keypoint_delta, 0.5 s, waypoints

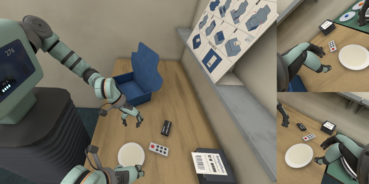R -16 484 131, 0 91 41, 100 1 0, 40, tips 13 13 104, 18 65 105, 3 66 105. L -14 483 303, 0 98 -18, -100 0 1, 38, tips 12 -14 104, 18 -65 105, 3 -65 105. Base. Camera 1405, 2 68 73, 100 -3 0

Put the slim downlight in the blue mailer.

R501558492496499501505499501t500500500i501500500m500499500 L502558485495500501504500500t500500500i500500500m500500500 B500500500
